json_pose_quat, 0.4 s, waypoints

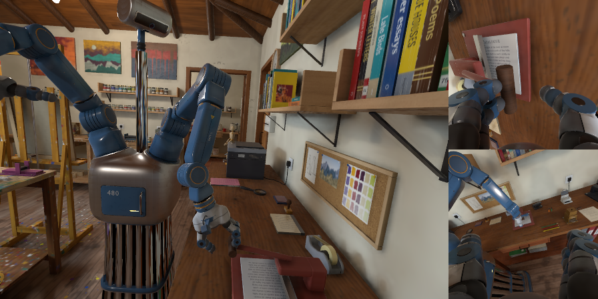R 498 -74 1366, 0 93 -38, 94 -13 -32, 115, tips 0 -72 116, 15 70 117, -15 70 117. L 422 406 1001, 0 42 -91, 0 -91 -42, 51, tips 0 35 116, 15 -38 117, -16 -39 117. Camera 988 399 1374, -99 0 -17, -1 100 6
{"right": {"position": [0.498, -0.074, 1.366], "rotation": [0.457, -0.680, -0.476, -0.319], "gripper": 0.115, "thumb": [0.000, -0.072, 0.116], "index": [0.015, 0.070, 0.117], "middle": [-0.015, 0.070, 0.117]}, "left": {"position": [0.422, 0.406, 1.001], "rotation": [0.216, -0.976, -0.001, -0.002], "gripper": 0.051, "thumb": [0.000, 0.035, 0.116], "index": [0.015, -0.038, 0.117], "middle": [-0.016, -0.039, 0.117]}}

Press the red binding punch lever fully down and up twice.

{"right": {"position": [0.501, -0.072, 1.365], "rotation": [0.457, -0.681, -0.476, -0.318]}, "left": {"position": [0.421, 0.410, 1.015], "rotation": [0.190, -0.982, -0.001, 0.000], "gripper": 0.030, "index": [0.015, -0.023, 0.116], "middle": [-0.016, -0.023, 0.116]}}
